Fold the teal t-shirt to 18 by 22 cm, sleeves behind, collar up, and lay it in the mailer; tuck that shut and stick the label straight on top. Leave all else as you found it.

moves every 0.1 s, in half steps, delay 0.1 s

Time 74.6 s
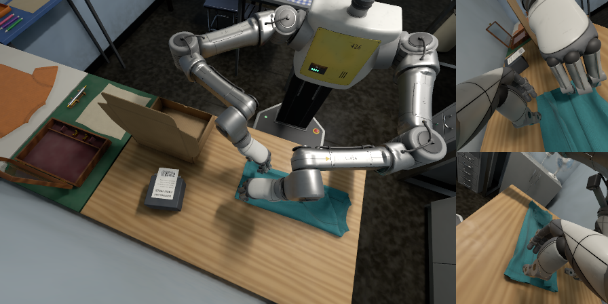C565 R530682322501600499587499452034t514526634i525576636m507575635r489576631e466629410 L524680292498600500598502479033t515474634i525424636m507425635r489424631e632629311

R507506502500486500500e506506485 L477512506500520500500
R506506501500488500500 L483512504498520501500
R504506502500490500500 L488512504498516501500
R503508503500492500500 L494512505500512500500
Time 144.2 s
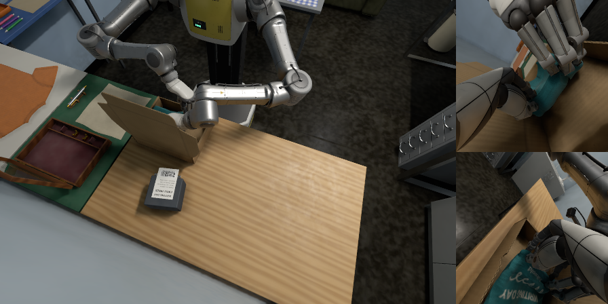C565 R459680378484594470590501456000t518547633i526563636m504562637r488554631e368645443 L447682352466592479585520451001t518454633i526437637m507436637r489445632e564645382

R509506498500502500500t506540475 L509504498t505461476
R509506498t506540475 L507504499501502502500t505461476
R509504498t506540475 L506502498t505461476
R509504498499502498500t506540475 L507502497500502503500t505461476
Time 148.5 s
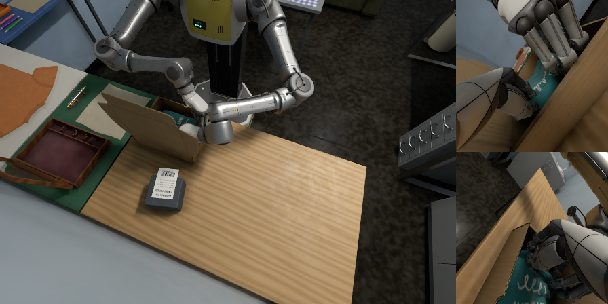C565 R471690372480594472586503449000t518546633i527563636m504562637r488553631e381652436 L457690347460590485579526444001t518454633i526436637m507436637r489445632e569652384

R500498503499498498500t500509496i497490496m501493496r500506500 L500498503499500498500t500492497i498512495m499508497r500496499
Rt499493501i497501499m499499497r500510500 Lt499507501i498501498m499502498r500491499
R501498502499498498500t499494502i495499500m499496498r500505500 L500496500499500498500t499506501i498503498m499504498r500495500
R501498502497498497500t499492502i497502500m499500499r500505500 L500496500497500497500t499508501i498499498m500500498r500494500
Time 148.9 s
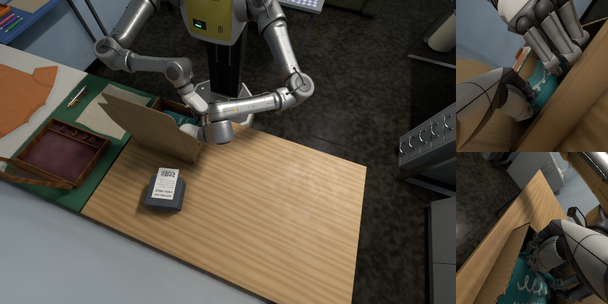C565 R472690372481594472586502450004t517542634i526562635m507562635r488561631e381653436 L457690347460591485579525444006t517459634i525437636m506437636r489439631e569651384

R501496502t499495501 L501494502497498497500r500497500
R501494502499498498500t499494500i500505500m500506500r500506500 L503494503497496497500t499506500i500495499m500495499r500495500
R503492500499496498500t500501499i501500500m500502500r501500500 L504494502497496497500t499503500i500497500m500497500r500497500
R503490500499496498500t500499499i501503500m500504500r500502500 L506492501497496497500t500501500i501497501m500497501r500497500
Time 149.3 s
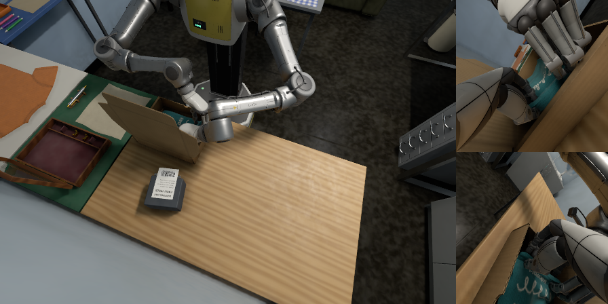C565 R472689371483594470587500451014t516534635i524565636m506564635r488566631e381653437 L458689346463591483580523445016t516467634i524434634m506435634r489434631e569650384

R503488500499496498500m500504500r500502500 L507490499497496497500t500499500e502484496
R503488503t500498500i500503500m500503500 L506490501498496494500m500499501
R503488503499498498500 L506490501498496494500m500499500
R503488500499496498500t500499500 L506490501497496497500
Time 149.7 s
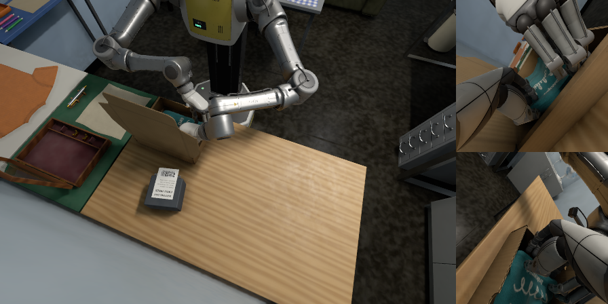C565 R473687371485594469588499453017t516534634i525567636m506568635r488568631e380652436 L459688346466592480583519447018t516467634i525432635m506433636r489432631e571647384

R503486500 L504488499497496497500
R501486502t500499500i500501500r500501500 L503488500
R501488502500498500500 L503488503497498497500
R501488502 L504486502497496497500
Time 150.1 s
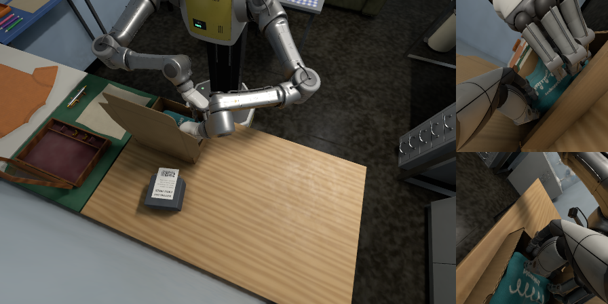C565 R474684371486594469589498455019t516533634i525568636m506568635r488569631e380650436 L461686345469592478585516449018t516467634i525432635m506432635r489432631e572644384

R503488503 L503486500
R503488503500498500500m500501500 L501488502499498498500t500501500m500499500r500499500
R501488502 L501488502499496496500i500499500
R501486502 L503486503
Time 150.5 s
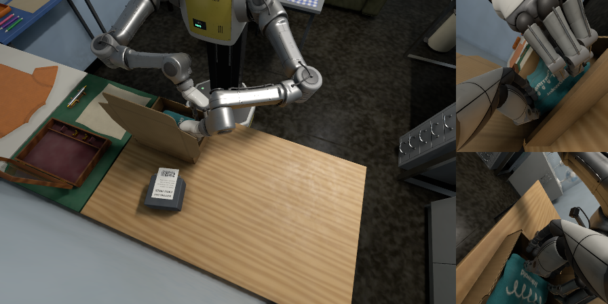C565 R474683371486594469590498456019t516533634i525568636m506568635r488569631e381649435 L462683345471593476586514451019t516467634i525432635m506432635r489431631e573643384

R500488503 L503488503499498498500
R500490503500498500500 L500490503499498498500
L500492503
R500494503 L500492503499500498500
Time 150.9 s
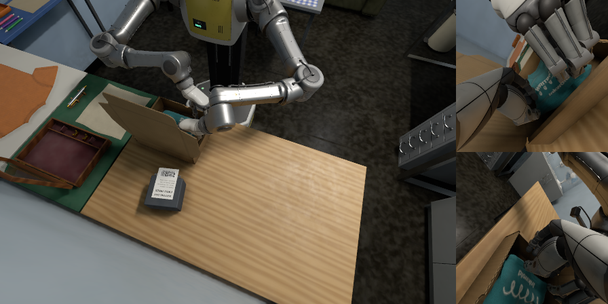C565 R475681371487594469590499457019t516533634i525568636m506569635r488569631e381647435 L462681345473593475587513452020t516467634i525431635m506431635r489431631e573641383

R500496503
hold
hold
R500494503t500499500 L501494504500498500500
R498488504i500501500r500501500 L505488503
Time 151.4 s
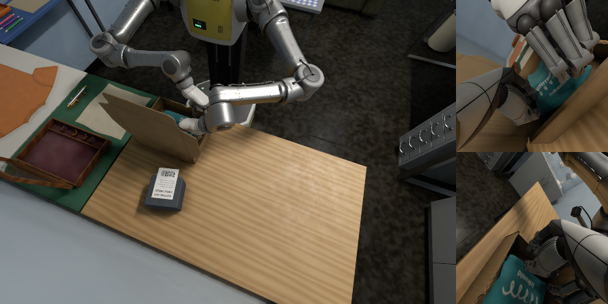C565 R475680371487594469590499457019t516533634i525568636m506569635r488569631e381647435 L462681345473593475587512452020t516467634i525431635m506431635r489431631e573640383

R498482507 L511480504499498498500
R496476508499500498500t500499500m500501500 L515474506497496497500t500501500i500499500m500499500r500499500
R494470512 L519466508
R491464515t500499500i500501500m500501500r500501500 L525462508500496497500t500501500m500499500r500499500
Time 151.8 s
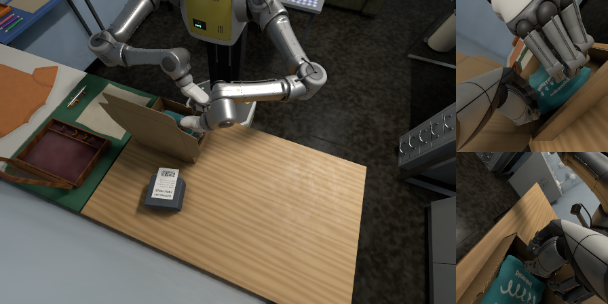C565 R474676372487594468590498457021t515532634i525569636m506569635r488570631e380644435 L465677345475593473588510454021t515468634i525431635m506431635r489430631e577637384

R490460516499500498500 L529460507499492496500
R488462517t500499500i500501500m500501500r500501500 L529460507499492496500t500501500i500499500m500499500r500499500
R486464521 L528462506499494496500
R483464521499500498500 L528464506499494498500
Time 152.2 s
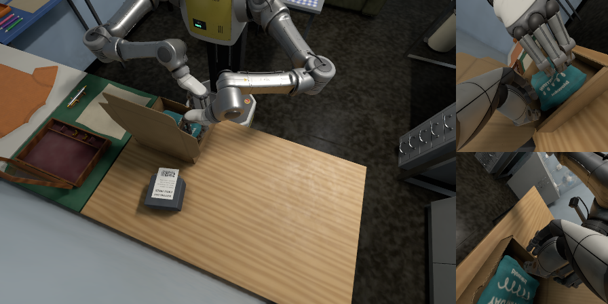C565 R473669375488594468590497457023t515531634i525570636m506570635r488571631e377641435 L471669346478594472591508458022t515469634i525430635m506430635r489430631e581633386

R485468523499502496500 L530468502500494500500
R482470525499504493500 L530472502503496503500e522482511
R477470526498504491500 L528472500504498505500
R474472528498504491500 L530474502504498502500
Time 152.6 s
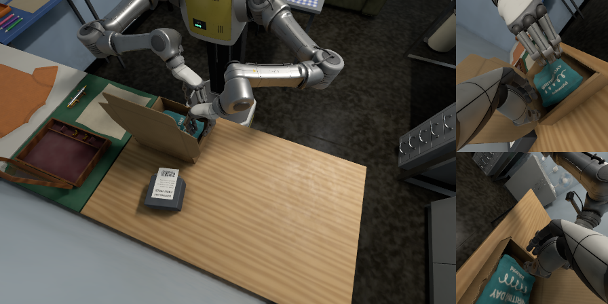C565 R469662379490594467590494456024t515531634i525570636m506571635r488571631e373638438 L477663346479594471592509462023t515469634i525430635m506429635r489429631e587628388

R472474533498504491500 L530476502504496502500
R469474532498504491500 L530474499504496505500
R468474533498504491500 L530476499504496505500
R466476538499502493500 L530478499503496503500
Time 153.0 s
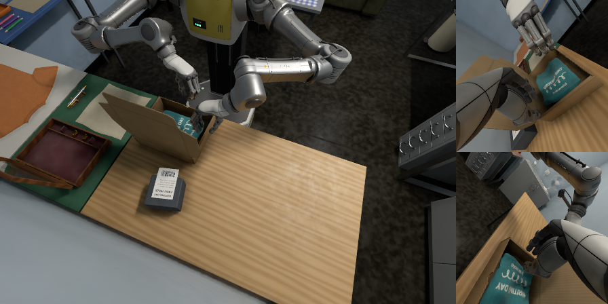C565 R464657385496594465587487453024t515531634i525570636m506571635r488571631e365637445 L484657346477594474593512464023t515469634i525430635m506429635r489429631e592625391

R463478540499502493500 L529480497503496503500
R460480540497504493500 L529482497503498503500
R459484538497504493500 L527486499504498502500
R463484537499504493500 L524488498504496502500
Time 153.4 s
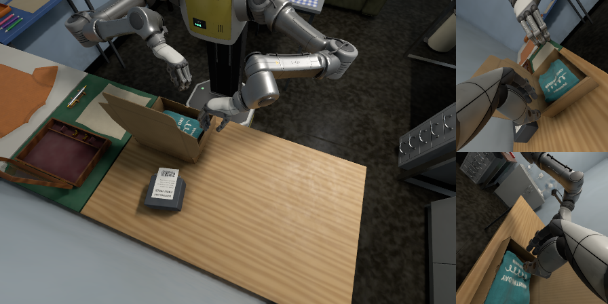C565 R456652393500593464585481452024t515531634i525570636m506571635r488571631e357637454 L490653345475594475593516467023t515469634i525430635m506429635r489429631e597624395

R469488532501504494500 L519490498503496503500
R476492527499502496500 L516492497503498503500
R485492520e508562507 L512496498
R487494513e540622483 L507496499
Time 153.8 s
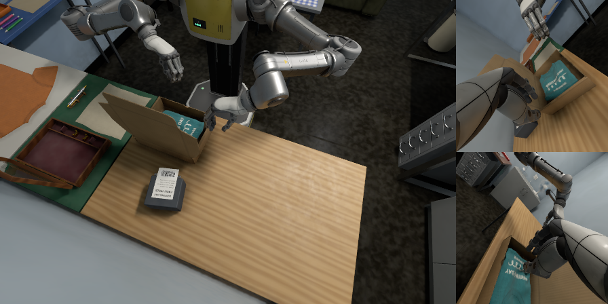C565 R450650400504593462583476450024t515531634i525570636m506571635r488571631e350637463 L495652344474594477593519470023t515469634i525430635m506429635r489429631e600623397

R488500507502500499500e537596486
Re516538495 Le500494497
hold
hold
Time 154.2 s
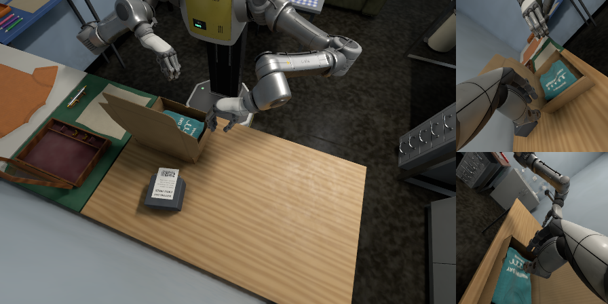C565 R447649401505593463583475450024t515531634i525570636m506571635r488571631e355654462 L496652344473594477593519470023t515469634i525430635m506429635r489429631e600623397

hold
hold
L495500504
L488498507t500501500i500499500m500499500r500499500
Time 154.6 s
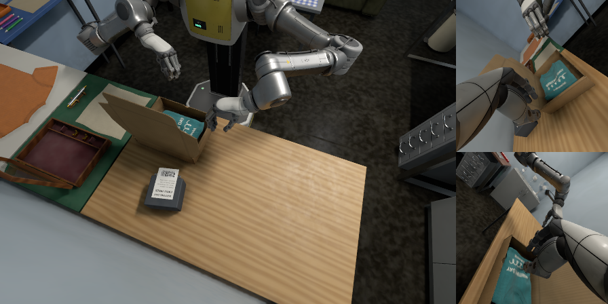C565 R448649401505593463583476450024t515531634i525570636m506571635r488571631e356654461 L496651344473594477593519470023t515469634i525430635m506429635r489429631e600622397

L479498509500502500500
R500498503 L473500508499504498500t500501500m500499500r500499500
L465502510499504498500t500502500i500498500m500498500r500498500
L459502513499504498500i500499500m500499500r500499500
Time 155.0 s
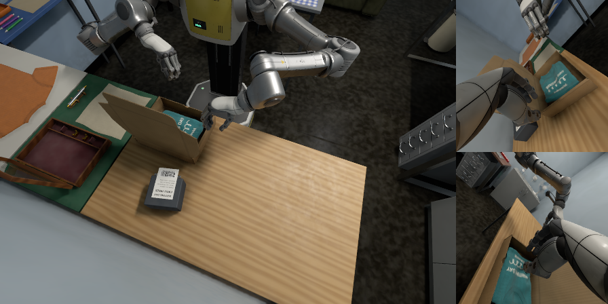C565 R448649401505593463583476450024t515531634i525570636m506571635r488571631e356654461 L491652345474594477593518468025t515470634i525429635m506428635r489428631e598623396

L453504515496506498500t500503500i500497500m500497500r500497500
L450506514496506498500t500501500i500499500m500499500r500499500
L447510514499506498500t500503500i500497500m500497500r500497500
L447512514499506498500t500501500i500499500m500499500r500499500
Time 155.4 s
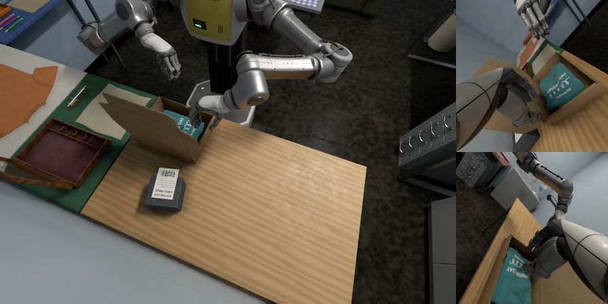C565 R448649401505593463583476450024t515531634i525570636m506571635r488571631e356654461 L480654348474594477592516463031t515473634i525426635m506426635r489425631e589625390

L452514513496506498500t499503500i500497500m500497500r500497500
L453516512496508498500t500501500i500499500m500499500r500499500e464508480
L453516509499508498500t499504500i500497500m500497500r500497500
L455518508499506498500t500501500i500499500m500499500r500499500
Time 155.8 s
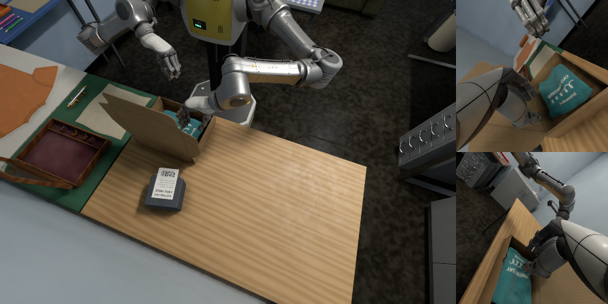C565 R448649401505593463583476450024t515531634i525570636m506571635r488571631e356654461 L471657350475594477590514459035t514475634i525424635m507423635r489423631e583627387

L459520507496506498500t499504500i500496500m500496500r500496500
L459520507496506498500t500501500i500499500m500499500r500499500
L459522507t500503500i500497500m500497500r500497500
L458526503t500501500i500499500m500499500r500499500
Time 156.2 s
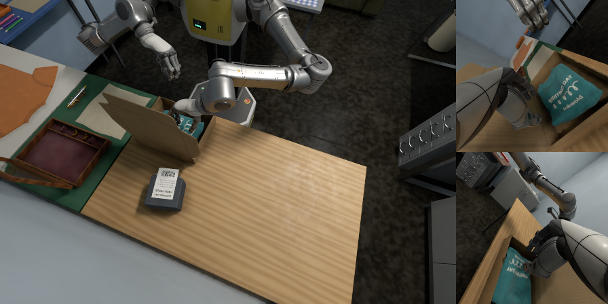C565 R448649401505593463583476450024t515531634i525570636m506571635r488571631e356654461 L460663351475594476588512455041t514478634i525420635m507420635r489420631e573630382

L459532500t500502500i500498500m500498500r500498500
L459536500
L462540500
L466542499t500501500
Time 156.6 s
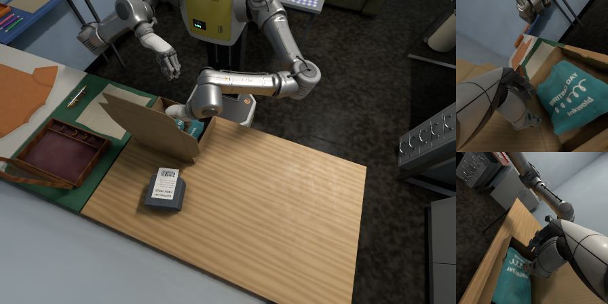C565 R447649401505593463583476450024t515531634i525570636m506571635r488571631e356654461 L451671350475594477588512455045t514480634i525418635m507418635r489418631e565635380

L476544499t500501500i500499500m500499500r500499500
L484542500e484520500
L493540501
L498536501
